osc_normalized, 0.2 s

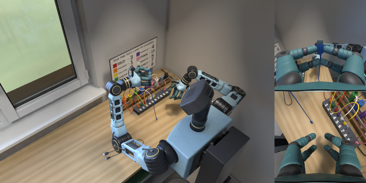R 425 -259 176, 25 43 -86, 87 -50 0, 21, tips 19 -19 131, 19 19 131, -19 18 131, -19 -18 131. L 411 -37 509, -17 -99 0, -99 17 0, 10, tips 19 13 108, 19 -13 108, -19 -6 109, -19 7 109. Base. Camera -267 610 1294, 55 -45 -70, -64 -77 -2

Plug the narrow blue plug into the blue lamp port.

[-0.001, 0.003, -0.002, 0.000, 0.000, 0.000, 0.63, 0.000, 0.000, 0.000, 0.000, 0.000, 0.000, 0.000, 0.000, 0.000, 0.000, 0.000, 0.000, 0.034, 0.192, -0.052, 0.000, 0.000, 0.000, 1.00, 0.000, 0.000, 0.000, 0.000, 0.000, 0.000, 0.000, 0.000, 0.000, 0.000, 0.000, 0.000, 0.000, 0.000, 0.000]
